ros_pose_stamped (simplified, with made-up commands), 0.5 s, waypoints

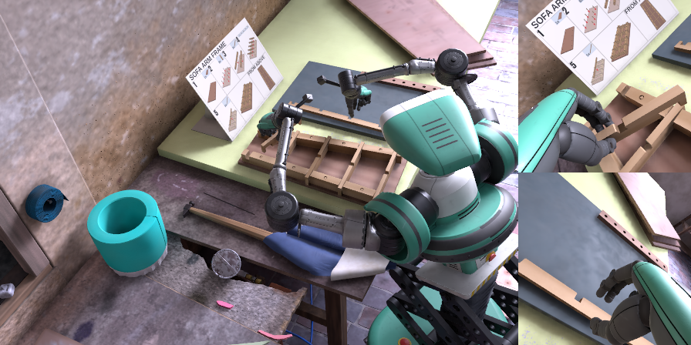R 624 -175 125, -2 3 -100, 37 -93 -3, 28, tips 15 25 125, 24 68 125, 7 69 125, -10 40 66, -22 39 60. L 697 135 163, 7 -8 -99, -100 -6 -7, 7, tips 15 -36 124, 24 -58 125, 6 -58 125, -10 -43 55, -22 -42 50. Base. Camera -460 969 1445, 59 -38 -71, -63 -76 -12
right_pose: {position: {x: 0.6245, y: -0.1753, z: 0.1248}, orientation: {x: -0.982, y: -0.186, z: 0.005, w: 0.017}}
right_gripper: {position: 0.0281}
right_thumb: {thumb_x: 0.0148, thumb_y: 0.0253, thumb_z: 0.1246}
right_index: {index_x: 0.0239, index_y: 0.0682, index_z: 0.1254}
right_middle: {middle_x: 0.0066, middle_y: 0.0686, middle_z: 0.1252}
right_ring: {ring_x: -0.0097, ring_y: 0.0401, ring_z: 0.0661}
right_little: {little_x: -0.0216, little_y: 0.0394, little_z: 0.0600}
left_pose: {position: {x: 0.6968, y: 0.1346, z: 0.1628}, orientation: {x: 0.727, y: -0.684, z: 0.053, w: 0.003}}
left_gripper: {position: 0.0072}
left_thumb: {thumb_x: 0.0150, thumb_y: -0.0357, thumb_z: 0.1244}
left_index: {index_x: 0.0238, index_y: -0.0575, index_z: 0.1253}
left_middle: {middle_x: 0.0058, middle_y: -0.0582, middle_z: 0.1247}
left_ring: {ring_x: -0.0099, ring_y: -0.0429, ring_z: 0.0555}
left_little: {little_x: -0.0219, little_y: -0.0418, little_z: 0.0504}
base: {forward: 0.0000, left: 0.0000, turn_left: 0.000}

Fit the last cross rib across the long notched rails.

right_pose: {position: {x: 0.6292, y: -0.1792, z: 0.1023}, orientation: {x: -0.983, y: -0.185, z: -0.003, w: -0.005}}
right_gripper: {position: 0.0284}
right_thumb: {thumb_x: 0.0151, thumb_y: 0.0259, thumb_z: 0.1246}
right_index: {index_x: 0.0241, index_y: 0.0675, index_z: 0.1255}
right_middle: {middle_x: 0.0066, middle_y: 0.0688, middle_z: 0.1252}
right_ring: {ring_x: -0.0097, ring_y: 0.0400, ring_z: 0.0667}
right_little: {little_x: -0.0215, little_y: 0.0394, little_z: 0.0601}
left_pose: {position: {x: 0.7797, y: 0.1763, z: 0.1436}, orientation: {x: 0.852, y: -0.523, z: 0.017, w: 0.008}}
left_gripper: {position: 0.0000}
left_thumb: {thumb_x: 0.0169, thumb_y: -0.0499, thumb_z: 0.1199}
left_index: {index_x: 0.0219, index_y: -0.0503, index_z: 0.1231}
left_middle: {middle_x: 0.0060, middle_y: -0.0518, middle_z: 0.1218}
left_ring: {ring_x: -0.0100, ring_y: -0.0431, ring_z: 0.0551}
left_little: {little_x: -0.0215, little_y: -0.0418, little_z: 0.0504}
base: {forward: -0.0001, left: -0.0001, turn_left: 0.000}
